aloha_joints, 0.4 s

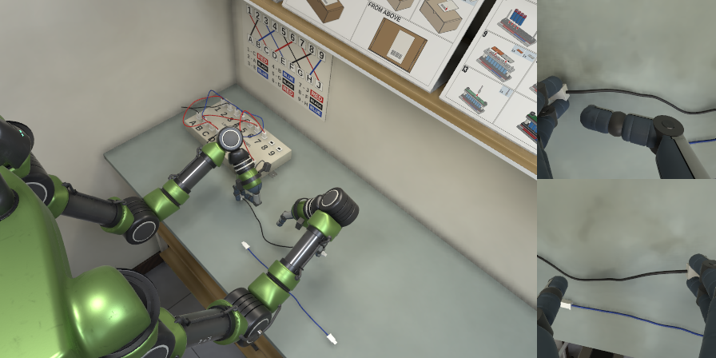R joints -4 34 80 52 -112 103, 629 -79 67, -3 13 -99, 23 -96 -14, 123, tips 0 -70 146, 12 69 147, -12 69 146. L joints -1 27 86 51 -106 107, 613 111 32, 0 -14 -99, -4 -99 14, 24, tips 0 -27 116, 12 -69 144, -12 -66 146. Torso joints 519. Base. Camera 53 -606 1218, 43 49 -76, 75 -66 0
[-0.015, 0.471, 1.506, 0.886, -1.851, 1.864, 0.19, 0.000, -0.027, 0.116, 0.012, -0.069, 0.144, -0.012, -0.066, 0.146, -0.077, 0.600, 1.396, 0.914, -1.961, 1.796, 0.97, 0.000, -0.070, 0.146, 0.012, 0.069, 0.147, -0.012, 0.069, 0.146, 0.519, 0.000, 0.000, 0.000]

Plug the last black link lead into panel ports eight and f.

[-0.015, 0.465, 1.500, 0.884, -1.841, 1.852, 0.19, 0.000, -0.027, 0.116, 0.012, -0.073, 0.143, -0.012, -0.064, 0.147, -0.077, 0.600, 1.396, 0.914, -1.961, 1.796, 0.97, 0.000, -0.070, 0.146, 0.012, 0.070, 0.146, -0.012, 0.069, 0.147, 0.519, 0.000, 0.000, 0.000]
